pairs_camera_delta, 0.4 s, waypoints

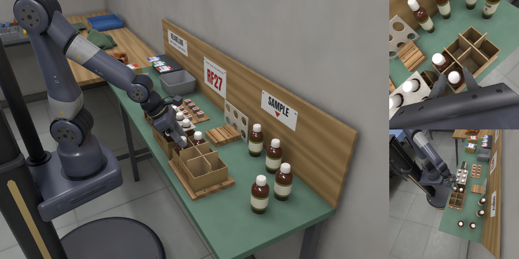R -39 33 1057, 56 71 43, -3 54 -84, 42. Camera 726, -5 -84 -55

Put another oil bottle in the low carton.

position x=+7 y=-30 z=-16
